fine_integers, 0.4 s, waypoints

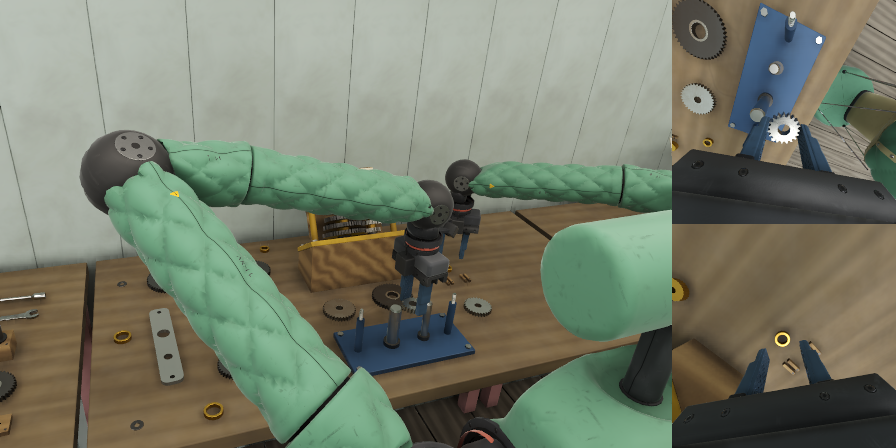R 802 -239 56, 0 0 -100, -49 -87 0, 43. L 520 20 145, -1 1 -100, -99 -17 0, 40. Base. Camera -244 484 768, 83 -32 -47, -33 -94 6
80195,-23899,5633,30350,-7985,-21,4328,52025,2043,14529,-24027,20221,129,3970,0,0,0

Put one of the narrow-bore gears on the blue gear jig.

80188,-23878,5613,30417,-7783,34,4328,55764,-3798,14512,-22499,21942,32,2995,37,33,-9
